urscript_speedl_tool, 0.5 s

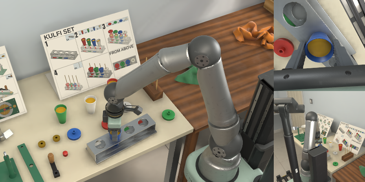R -41 1218 948, 0 100 0, -1 0 -100, 49. Base. Camera 1299, 3 72 69, 100 -4 0

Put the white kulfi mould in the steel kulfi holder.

speedl(in_tool([0.000, 0.000, -0.013, 0.00, 0.00, 0.00]), a=5)
rq_move(114)
set_base([0.000, 0.000, 0.000])
